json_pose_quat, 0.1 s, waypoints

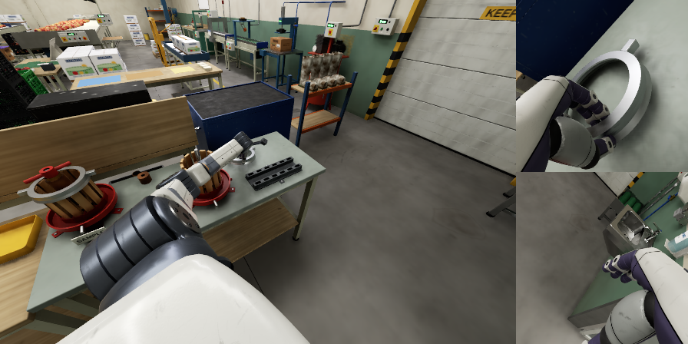R 491 -425 548, 0 0 -100, 100 0 0, 96, tips 15 -12 123, 21 106 124, 4 106 125, -13 107 122, -28 104 102. L 529 685 42, 2 4 -100, -42 -91 -5, 8, tips 15 -37 124, 23 -61 125, 7 -59 125, -10 -40 64, -21 -39 58. Head 50 43. Camera 105 64 649, 48 56 -68, 76 -65 0
{"right": {"position": [0.491, -0.425, 0.548], "rotation": [0.000, -0.707, -0.707, 0.000], "gripper": 0.096, "thumb": [0.015, -0.012, 0.123], "index": [0.021, 0.106, 0.124], "middle": [0.004, 0.106, 0.125], "ring": [-0.013, 0.107, 0.122], "little": [-0.028, 0.104, 0.102]}, "left": {"position": [0.529, 0.685, 0.042], "rotation": [0.023, -0.976, 0.216, -0.008], "gripper": 0.008, "thumb": [0.015, -0.037, 0.124], "index": [0.023, -0.061, 0.125], "middle": [0.007, -0.059, 0.125], "ring": [-0.010, -0.040, 0.064], "little": [-0.021, -0.039, 0.058]}, "head": [0.865, 0.742]}

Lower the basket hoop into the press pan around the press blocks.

{"right": {"position": [0.491, -0.426, 0.548], "rotation": [0.000, -0.706, -0.708, 0.000]}, "left": {"position": [0.502, 0.672, 0.121], "rotation": [0.024, -0.976, 0.216, -0.007], "gripper": 0.000, "thumb": [0.018, -0.054, 0.118], "index": [0.022, -0.050, 0.122], "middle": [0.006, -0.049, 0.121], "ring": [-0.010, -0.040, 0.060], "little": [-0.020, -0.039, 0.054]}, "head": [0.863, 0.742]}
